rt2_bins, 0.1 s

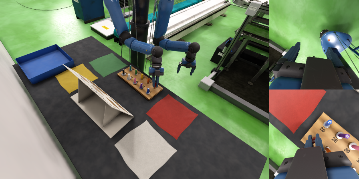R 475 222 65, 44 11 -89, 25 -97 0, 13. L 250 440 32, 0 0 -100, 0 -100 0, 94. Base. Camera 1181 192 786, -65 -11 -75, -20 98 3

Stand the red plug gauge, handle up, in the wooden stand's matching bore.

0 128 128 126 128 128 128 255 128 128 128 128 128 128 0 128 128 128
